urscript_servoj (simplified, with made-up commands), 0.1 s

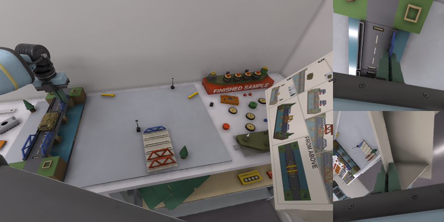R joints 127 62 -83 79 -56 101 -146, 479 -365 1256, 5 51 -86, -7 -86 -51, 3. L joints 88 63 -72 59 -98 87 20, 510 592 951, 1 0 -100, 43 -90 1, 3. Torso joints 482. Base. Head 15 46. Camera 137 21 1405, 67 18 -72, 26 -97 0
right: servoj([2.2200, 1.0843, -1.4511, 1.3857, -0.9814, 1.7672, -2.5513])
right: rq_move(249)
left: servoj([1.5360, 1.0981, -1.2598, 1.0299, -1.7063, 1.5109, 0.3545])
left: rq_move(248)
set_torso([0.482])
set_base([0.000, 0.000, 0.0000])
set_head([0.2616, 0.8029])

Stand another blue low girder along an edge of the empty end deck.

right: servoj([2.2202, 1.0808, -1.4504, 1.3821, -0.9797, 1.7663, -2.5506])
right: rq_move(247)
left: servoj([1.5220, 1.0885, -1.2618, 1.0112, -1.7047, 1.4944, 0.3452])
left: rq_move(247)
